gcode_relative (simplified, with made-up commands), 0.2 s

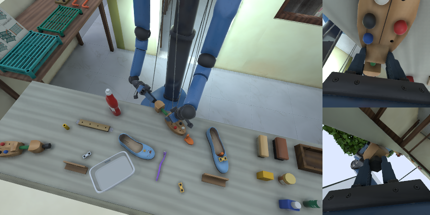R 365 -35 28, 51 86 0, -55 33 -77, 27. L 453 115 53, -23 -39 -89, 86 -51 1, 48. Base. Camera 941 181 980, -49 -13 -86, -34 94 5

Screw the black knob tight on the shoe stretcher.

T1 G91 G1 X0.0 Y0.0 Z0.0 A0.0 B0.0 C0.0 S39.5
T2 G91 G1 X0.0 Y0.0 Z0.0 A0.0 B0.0 C0.0 S37.9
